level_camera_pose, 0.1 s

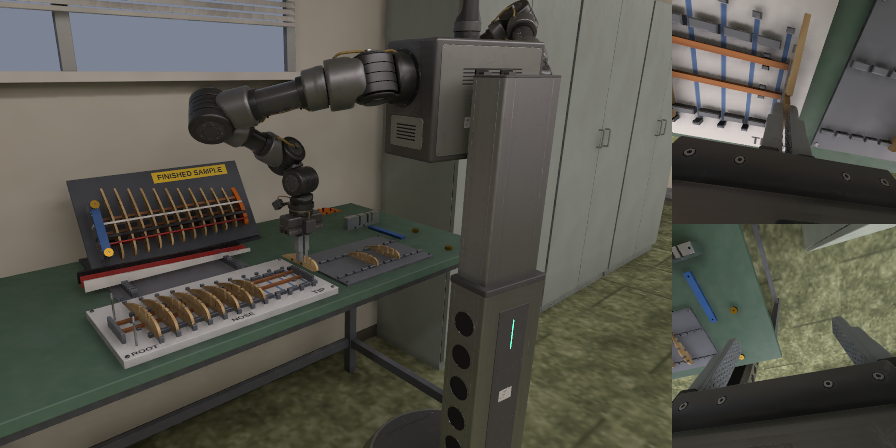R 415 244 1856, 0 100 0, 78 0 63, 110. L -92 483 1269, 0 100 0, 77 0 64, 5. Base. Camera 1383, 0 29 96, 100 0 0
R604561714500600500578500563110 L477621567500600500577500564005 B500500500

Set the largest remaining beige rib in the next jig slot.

L465621558500600499577500564000
